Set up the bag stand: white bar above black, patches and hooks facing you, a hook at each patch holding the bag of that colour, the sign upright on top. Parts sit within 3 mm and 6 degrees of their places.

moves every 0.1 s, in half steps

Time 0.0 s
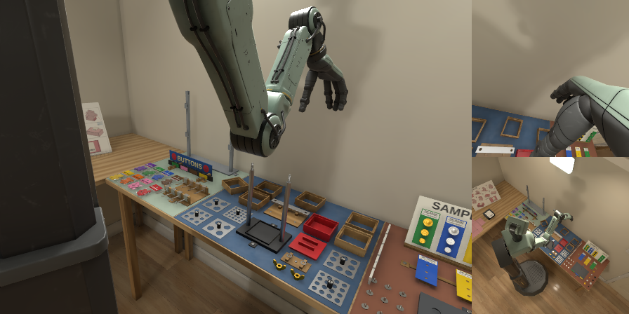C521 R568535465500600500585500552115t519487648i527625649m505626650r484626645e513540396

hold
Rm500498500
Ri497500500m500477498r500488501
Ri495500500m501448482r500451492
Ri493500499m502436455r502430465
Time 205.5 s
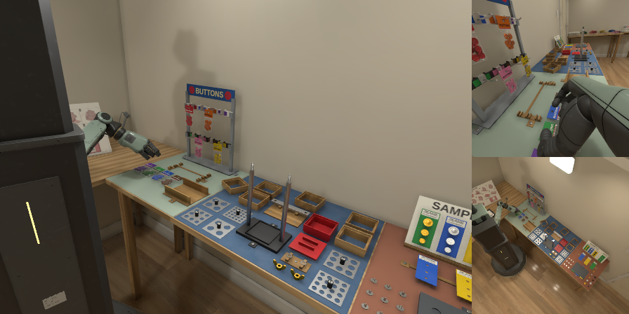C521 R402616545538579548579499439033t520520633i521593634m508553590r487549580e352588448

R412540498463498530500
R420542500466498529500
R440534501472498521500
R462524502484500512500
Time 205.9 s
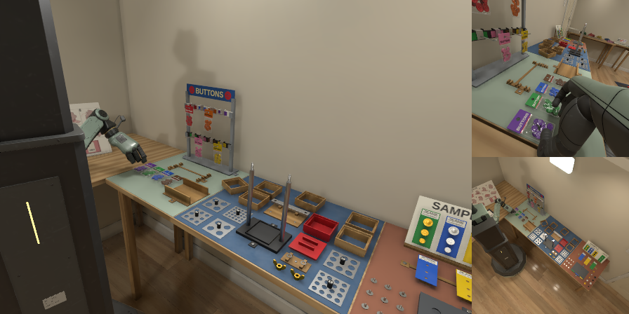C521 R387624544523593530580500440033t520520633i521593634m508553590r487549580e350585457

R483512502
R495502502498500504500
R500500500
hold
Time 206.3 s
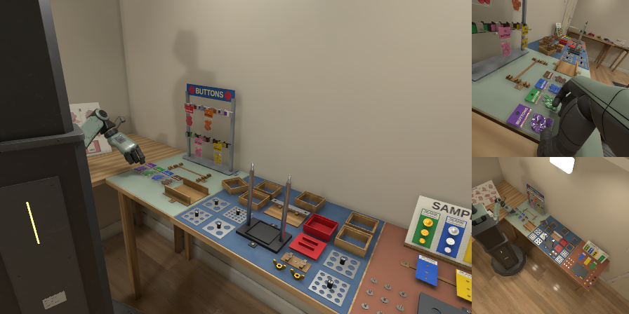C521 R384625544520594528580500440033t520520633i521593634m508553590r487549580e349584458

hold
hold
R503506504495500502500
R505512507489500508500
R508518511484502512500
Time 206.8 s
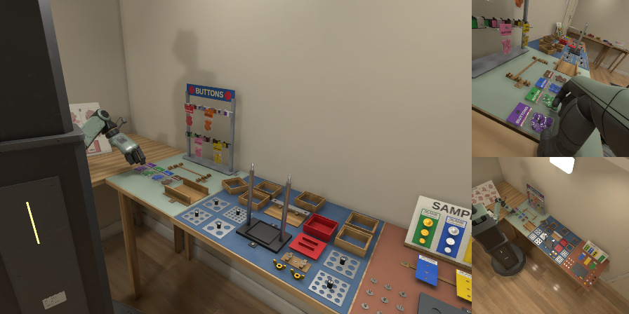C521 R385627545518596524580500440033t520520633i521593634m508553590r487549580e350583461

R510522515481502515500
R508524514481500515500
R508522511482500515500
R505520507483500514500
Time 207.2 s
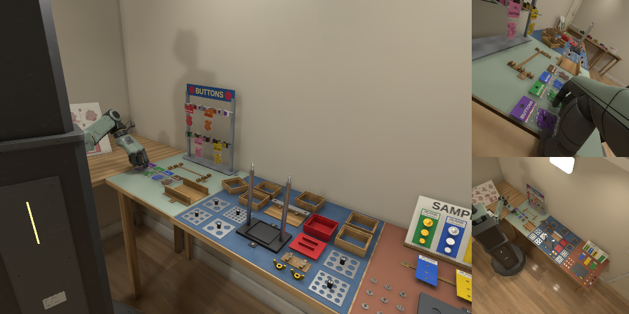C521 R386632547508599511580500440033t520520633i521593634m508553590r487549580e352578471

R504518505485500510500
R503514504489500508500
R501510503494500506500
R500506500496500503500
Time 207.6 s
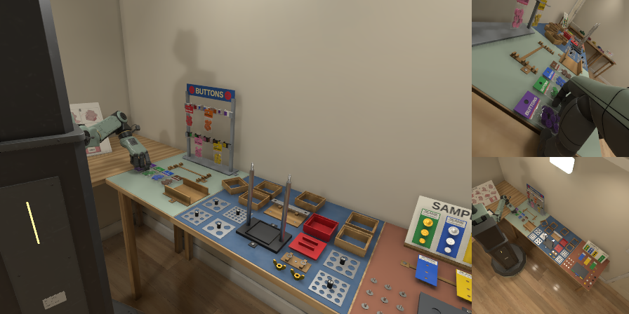C521 R387636548500600501580500440033t520520633i521593634m508553590r487549580e354575477

hold
hold
R500504500t501502496i501498497
R500506500t501505496i501495496
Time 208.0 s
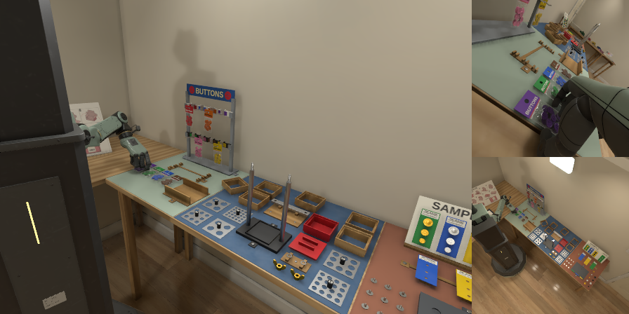C521 R387636548500600500580500440032t521521632i521592634m508553590r487549580e354575477

R500508500t501508497i501492497
R500508500t501509499i501496499
Rt500501501i500499500
Rt500498502i500497499m500500499r500500499
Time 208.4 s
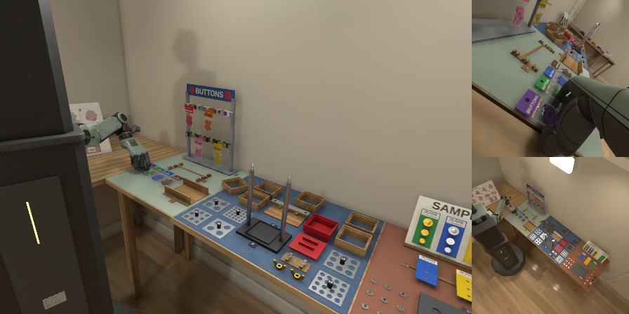C521 R387637548501600500580500440025t522527630i522588631m508553590r487549580e354574477

Rt500499501i501495498m500500496r500500497
Rr500500496
R500504500t501503497i501495499m500500496r500500496
R500500500m500500496r500500497
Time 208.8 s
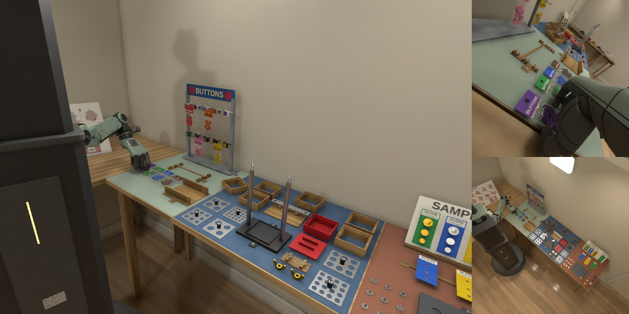C521 R387637548500600500580500440025t521525630i523585629m508553586r487549576e354575477

R498486499507500495500m500500496r500501497
R499470497514500492500
R507464492516500488500
R517466489517500486500t500503499i500495499m500500498r499501498
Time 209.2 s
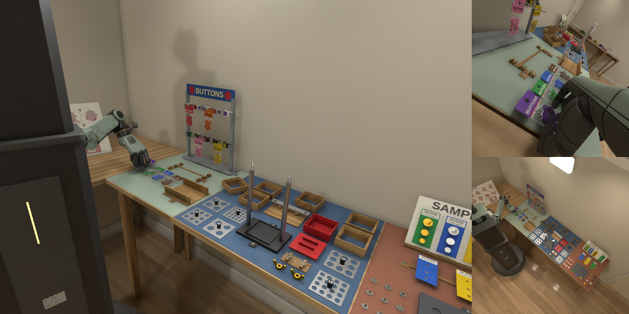C521 R388632547506599508580500440023t522526628i523585630m508553582r487550573e353578472

R540460481521500482500t500504499m500500497r499501497
R562450474527500480500
R574444472528502479500i501494498m500501497r500501497
R580442471526502478500
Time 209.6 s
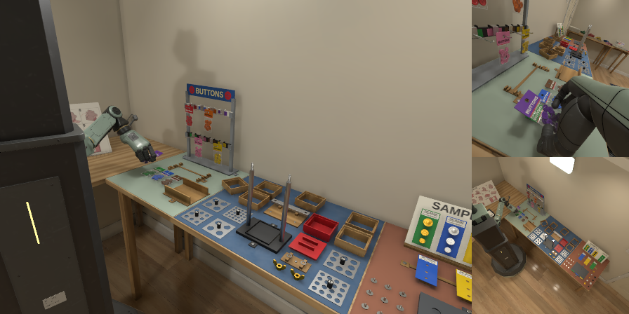C521 R400621543520594527579501439023t522527629i522585631m508553578r486551570e354584459

R582444472525500479500
R584444475525500479500
R583446477525502479500
R583448477525502479500
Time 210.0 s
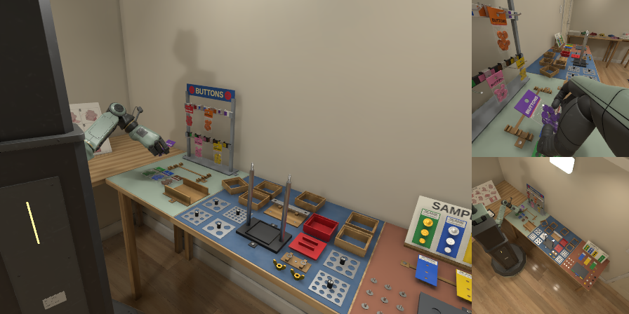C521 R417609539531585542580501439024t522527629i522585631m508554577r486551568e357587449

R587448479525500479500
R588448480525500479500
R587450482525502479500
R588450484526502478500
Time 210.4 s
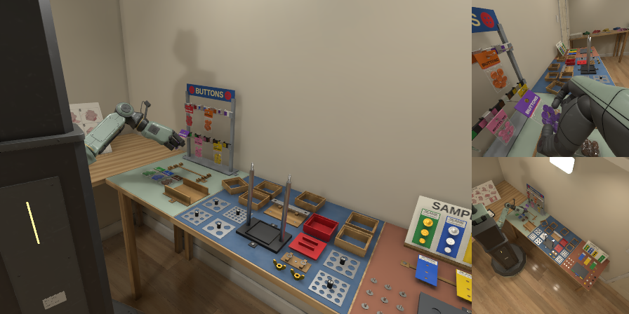C521 R437597535542571557580501439024t522527629i522585631m508554577r486551568e359589442

R590454485526502478500
R589456487528500479500
R590458490528500479500
R586462492525502479500
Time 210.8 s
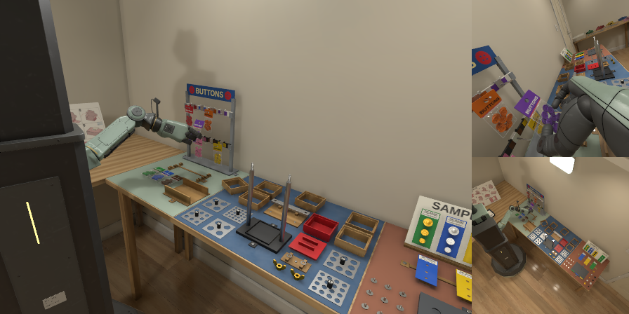C521 R459585532553548570580500440024t522527629i522585631m508554577r486551568e362589439

R567470498520502484500
R546480500512502491500
R523492499505500496500
hold
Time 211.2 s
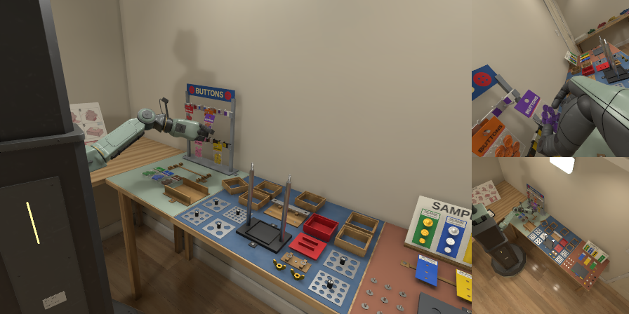C521 R470579532556537574580500439024t522527629i522585631m508554577r486551568e365589440

R500500500
hold
R501498503
R505488512501502498500
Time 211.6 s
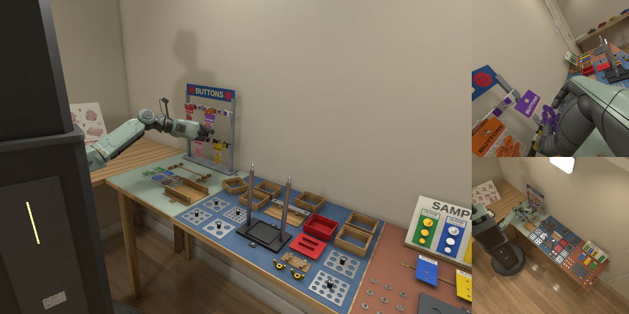C521 R470579532557536574579500439024t522527629i522585631m508554577r486551568e365589441

R510478519
R515484526501500498500
R519494528503500495500
R515502522506500494500
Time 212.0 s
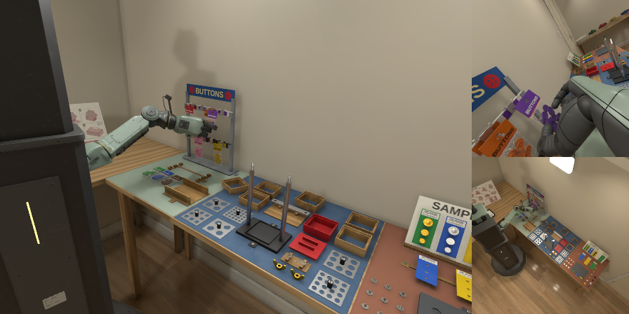C521 R474576538558534574579499439024t522527629i522585631m508554577r486551568e368587446

R512506516507500495500
R509506512508500493500
R508506511508500493500
R506508510507500495500
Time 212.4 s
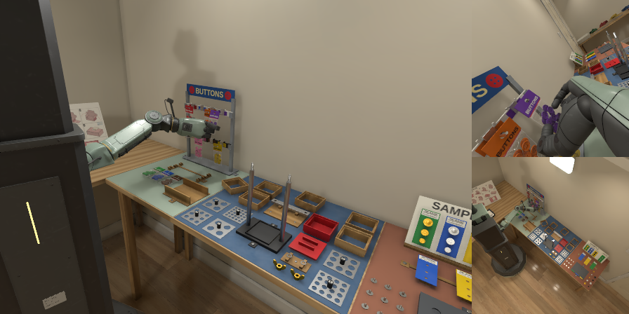C521 R476577541560527576579499438024t522527629i522585631m508554577r486551568e369586447

R506506510507500495500
R507506508508500493500
R507504508508500493500
R505504507508500493500
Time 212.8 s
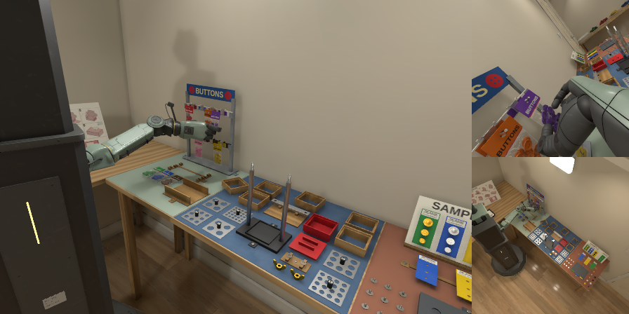C521 R478578543561519577579499438024t522527629i522585631m508554577r486551568e370586448

R505504507510500494500
R507504508507500495500
R507504508507500495500
R505504507507500495500
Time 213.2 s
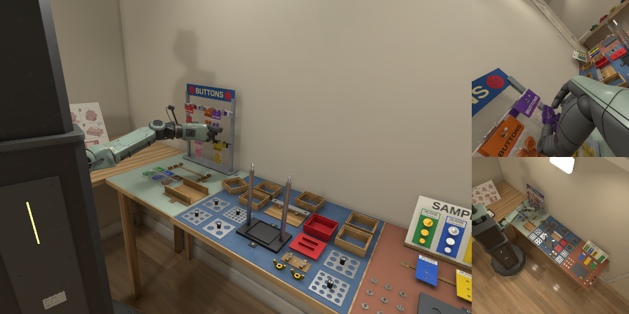C521 R479579545561512578579499438024t522527629i522585631m508554577r486551568e371586449

R506504506507500495500
R503502504
hold
hold
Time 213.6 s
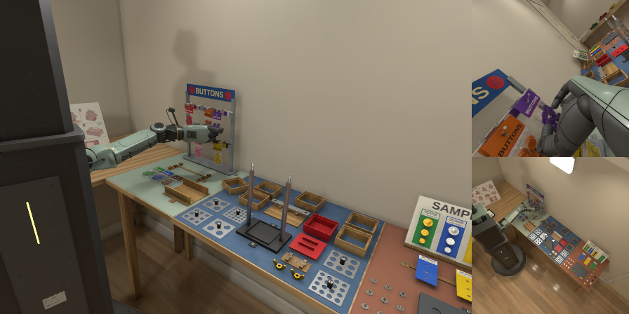C521 R480579546562507578579499438024t522527629i522585631m508554577r486551568e371585450

hold
Rt500502500i501496499m500500499
Rt500500499i500499500m500500501
Rt500499500i500501500m500500501
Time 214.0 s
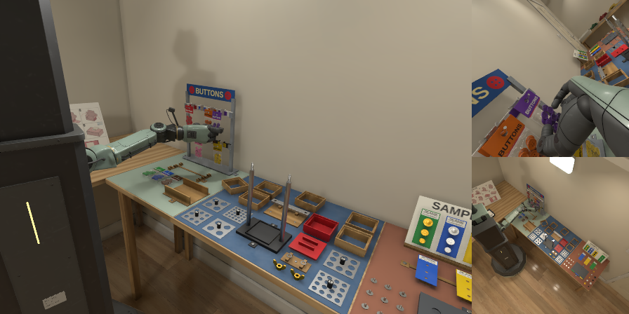C521 R480579546562508578579499438024t522526629i522585631m508554577r486551568e371585450

Rm500500501
Rt500498500i500502500
Rm500500499
Rt500497500i500503500m500499503r500499503
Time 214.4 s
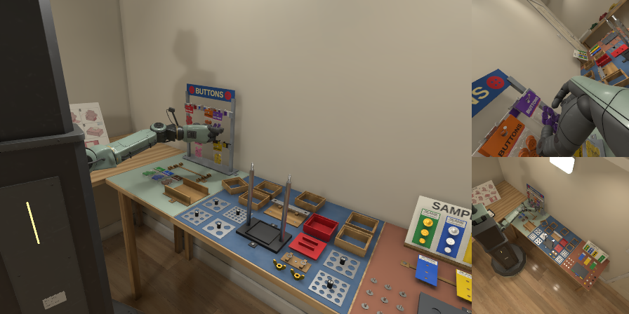C521 R480579546562508578579499438027t522524629i522587631m508554577r486551568e371585450

Rm500499506r500499506
Rt500499500m500499509r500499506
Rm500500507r500499506
Rm500500505r500498505
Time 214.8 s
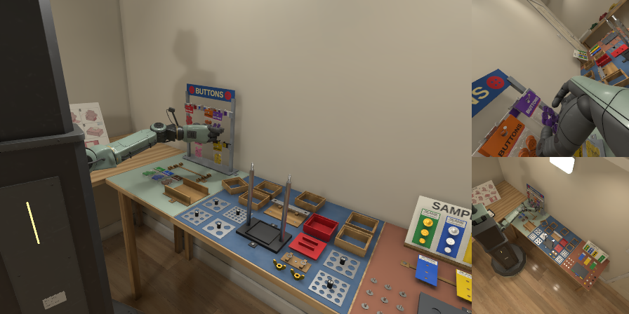C521 R480579546562508578579499438029t522523629i522589631m508552586r486550575e371585450

Rm500500503r500499504
R497500494m500500502
R492500489
R490500485
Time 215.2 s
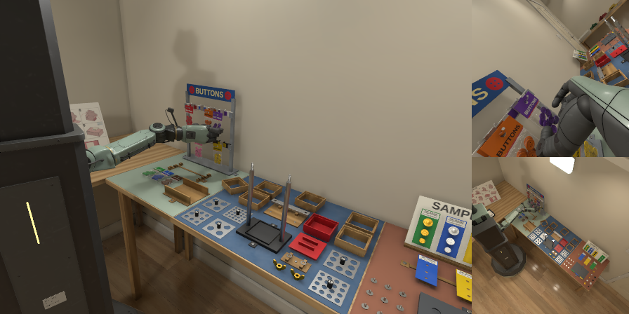C521 R479579544562508578579499438029t522523629i522589631m508553589r486549579e370586449

R488498484
R492498489
hold
R500500500
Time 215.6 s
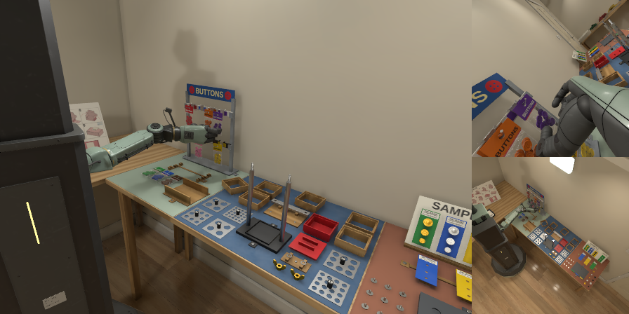C521 R478579542562508578579499438029t522523629i522589631m508553589r486549579e369587446

Rr500500501
hold
hold
hold
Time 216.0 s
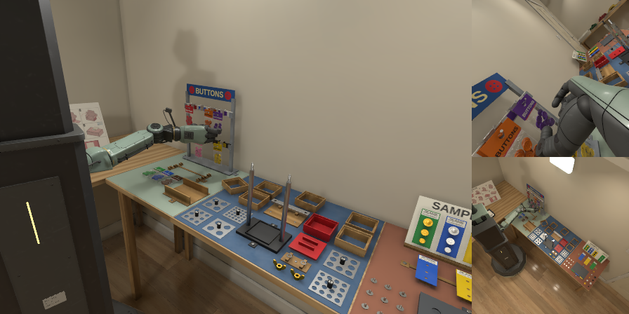C521 R478579542562508578579499438029t522523629i522589631m508553589r486549580e369587446

R498482499t500503500i500496500
R500460500500502500500t500506500i500495500
R502446501499504502500t500509500i500495500
R505442507499504502500t500504500i501495500
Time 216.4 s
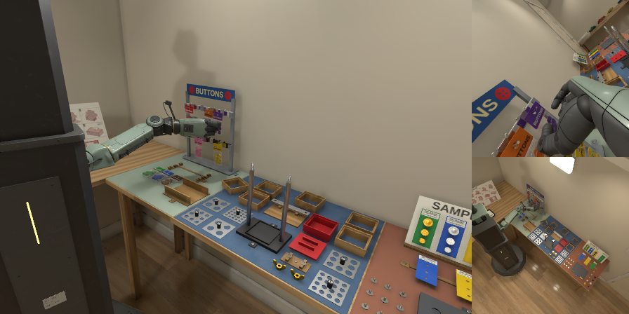C521 R478572542563508578578500437021t522528629i522584631m508553589r486549580e370586448

R510454515t500502500i501495500
R515474519500502500500
R514490517t500502500
R511496513t500503500
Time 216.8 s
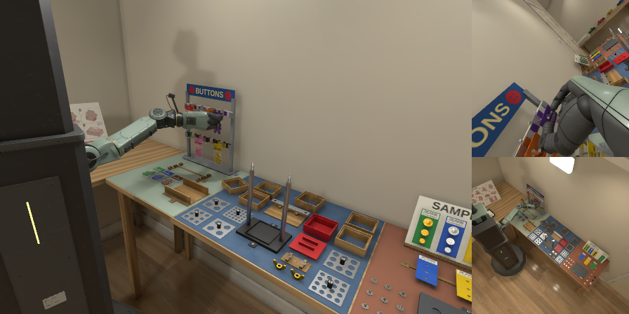C521 R481565546564509577577500436015t522532629i523580631m508553589r486549580e373584453

R510500510t500499500i500499500
R509498509t500501499i500496499m500500499r500500498
R503500506t500501500i499500500m500500501r501500500
Rt500502499i500499499m500499500
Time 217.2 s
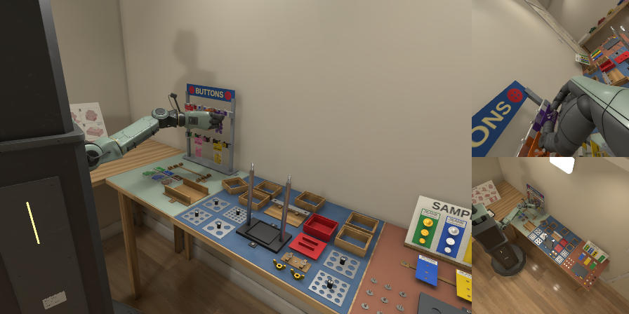C521 R482565548564508576577500436013t522533628i523578630m508553589r486549579e374583455

Rt500504499i500497499m500500497r500500497
Rt500503499i500497499m500500496
Rt500499501i500502501m500500501r500500501
Rm500500503
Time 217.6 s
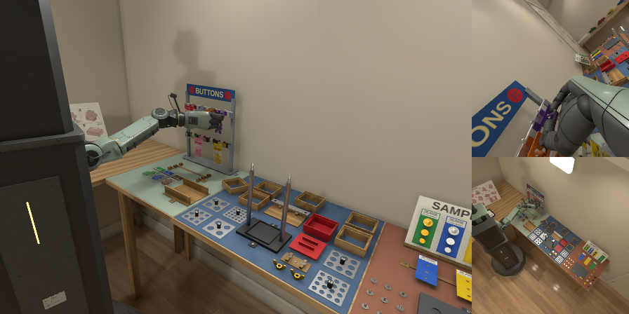C521 R482565548564508577577500436011t522535628i523577630m508552588r487549578e374583455

hold
hold
hold
hold
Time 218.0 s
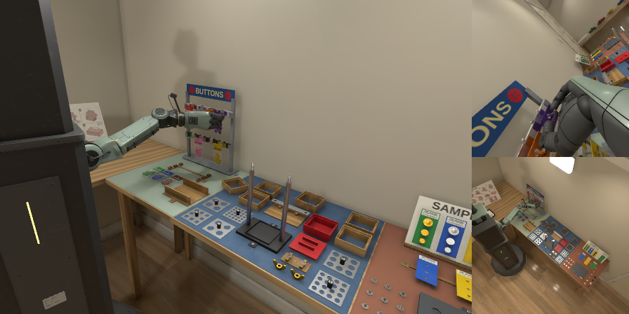C521 R482565548564508577577500436013t522534629i523579631m508552589r487549580e374583455

hold
R488500484t500498500i499502500
R476500469t500495501i499505500
R470500463t500491501i499508499
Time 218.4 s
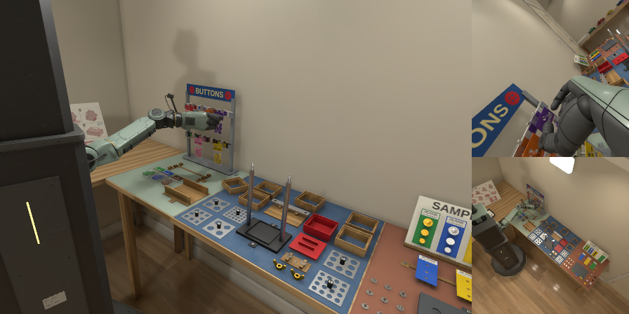C521 R479565544564509577577500436018t522530629i523582631m508552589r487549580e372585451

R467502464499500502500t499490502i498510502
R459512471494500506500t499492503i499508504
R449522477488500509500i499505504
R435532478481498515500
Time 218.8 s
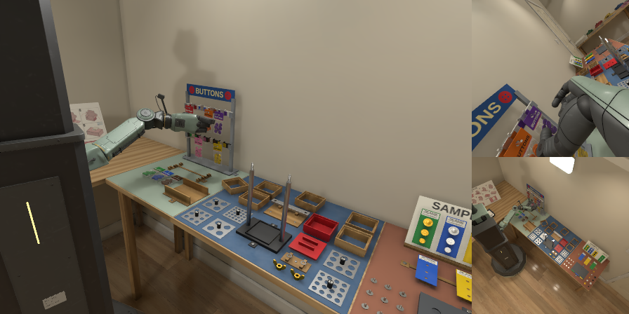C521 R468569537563518576577500436032t521521632i521592635m508552589r487549580e366588444

R423538478473498520500
R419544481471498523500
R419548485471498523500
R420550488472498521500
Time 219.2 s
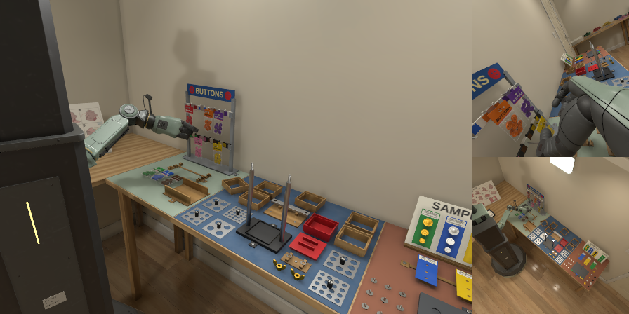C521 R452578533558540571578500437033t521520633i521592635m508552589r487549580e359590438

R421554491471500523500
R423556495471498523500
R424556497472498521500
R426558498472498521500
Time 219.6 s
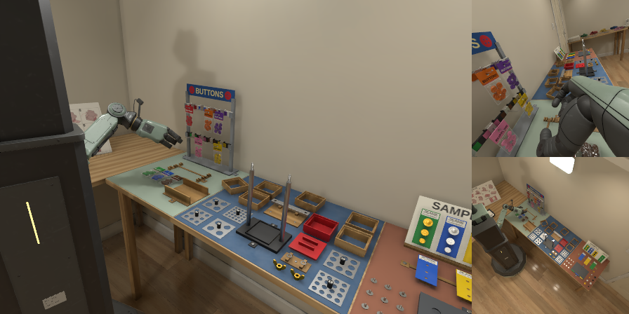C521 R432593531548565559578499438033t521520633i521592635m508552589r487549580e356590437

R425560500471498523500
R426562503471498523500
R428564506472498521500
R431564510474498522500
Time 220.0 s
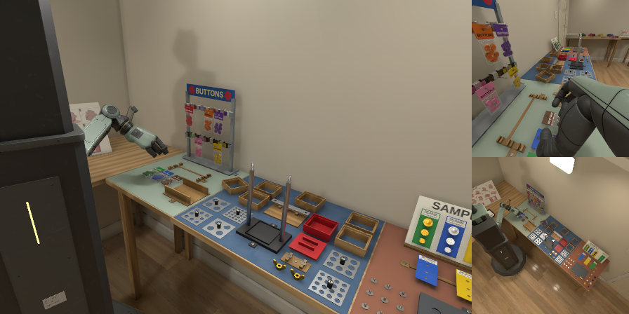C521 R418606530537580546579499439033t521520633i521592635m508552589r487549580e355590440

R432566511474498522500
R434566512474498522500
R440562513475500521500
R456548510484500512500
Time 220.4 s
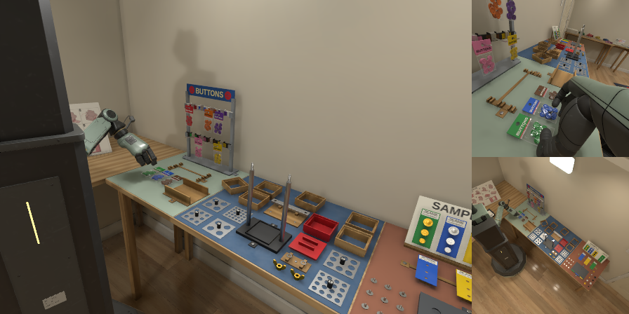C521 R401622532523593529579499439033t521520633i521592635m508552589r487549580e354588447

R471534507494498506500
R486516504
R496504500499500502500
R500500500
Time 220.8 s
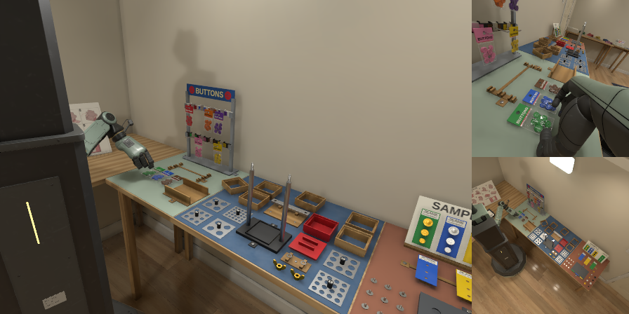C521 R398626533521594527580500440033t521520633i521592635m508552589r487549580e353588448

hold
hold
hold
R503504504495500504500
R506510506491500509500
